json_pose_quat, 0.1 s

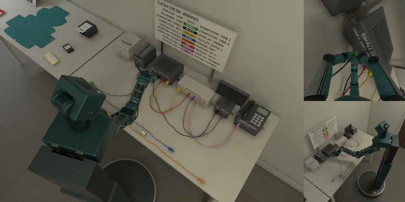R 725 -40 60, 68 -29 -67, -2 -93 37, 6, tips 0 -15 151, -3 -2 142, -13 8 151. Base. Camera -212 -349 1292, 50 17 -85, 28 -96 -3
{"arm": {"position": [0.725, -0.040, 0.060], "rotation": [0.181, 0.912, 0.059, 0.364], "gripper": 0.006, "thumb": [0.000, -0.015, 0.151], "index": [-0.003, -0.002, 0.142], "middle": [-0.013, 0.008, 0.151]}, "base": [0.000, 0.000, 0.000]}

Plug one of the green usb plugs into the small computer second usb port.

{"arm": {"position": [0.732, -0.043, 0.054], "rotation": [0.180, 0.912, 0.061, 0.364], "gripper": 0.000, "thumb": [0.000, -0.001, 0.144], "index": [-0.004, -0.002, 0.141], "middle": [0.005, -0.004, 0.140]}}
